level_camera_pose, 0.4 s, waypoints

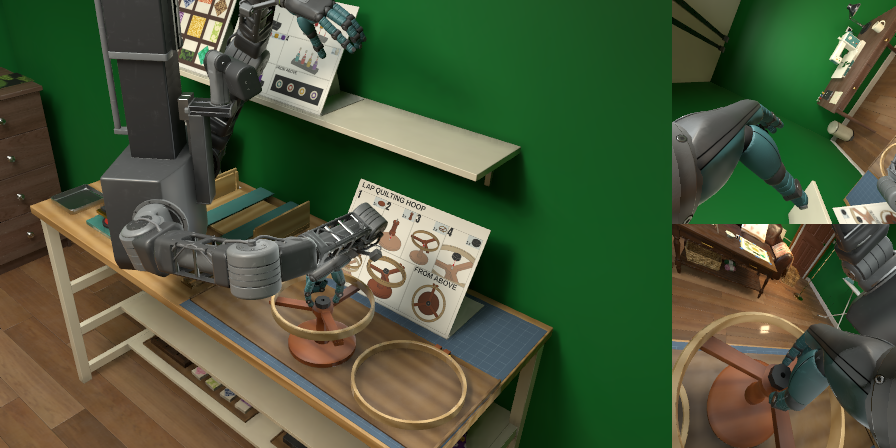R -6 950 1236, 0 100 1, -97 0 -25, 29, tips 15 17 124, 15 77 126, 6 43 74, -10 41 66. L 11 365 1305, 56 83 0, -52 36 77, 96, tips 15 12 123, 21 -106 124, 4 -106 125, -13 -107 122. Base. Camera 1098, 1 51 86, 100 -3 0
R498738559500600501403500475029t500500500i500500500m500500500r500500500 L503591576556583500448536577096t500500500i500500500m500500500r500500500 B500500500

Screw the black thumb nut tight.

R499737559500600499404500471027t500503501i500497500m500500499
